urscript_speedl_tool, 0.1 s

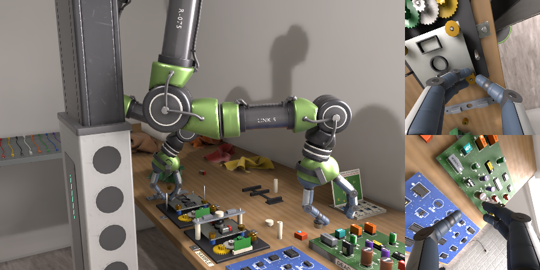R 295 382 844, 41 91 -1, 91 -41 -8, 37, tips 0 -28 145, 12 27 146, -12 26 146. L -125 488 1252, 0 100 0, -100 0 -8, 9, tips 0 14 145, 12 -11 146, -12 -13 146. Base. Camera 1330, 0 22 98, 100 2 0

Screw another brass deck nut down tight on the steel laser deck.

speedl(in_tool([0.000, 0.000, 0.000, 0.00, 0.00, 0.00]), a=5) # right
rq_move(181) # right
set_thumb([0.000, 0.000, 0.000]) # right
set_index([0.000, 0.000, 0.000]) # right
set_middle([0.000, 0.000, 0.000]) # right
speedl(in_tool([-0.001, -0.005, 0.002, -0.01, 0.00, 2.06]), a=5) # left
rq_move(255) # left
set_thumb([0.000, 0.000, 0.000]) # left
set_index([0.000, 0.000, 0.000]) # left
set_middle([0.000, 0.000, 0.000]) # left
set_base([0.000, 0.000, 0.00])
